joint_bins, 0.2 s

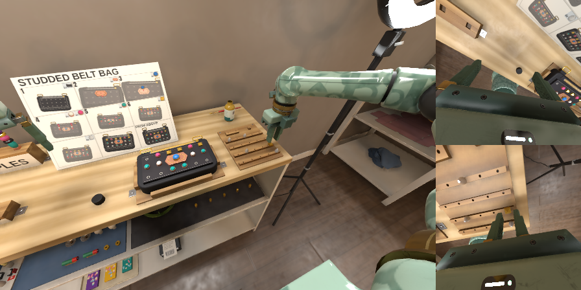R joints 118 63 -115 96 124 -94 60, 515 -386 893, 0 0 -100, 0 -100 0, 23. L joints 104 47 -73 84 143 -140 112, 563 309 1020, 0 0 -100, 35 -94 0, 110. Torso joints 243. Base. Camera 184 -30 1281, 67 -27 -70, -37 -93 0

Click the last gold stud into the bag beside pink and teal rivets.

121 126 128 126 122 135 125 53 128 128 128 128 128 128 128 255 128 128 128 128
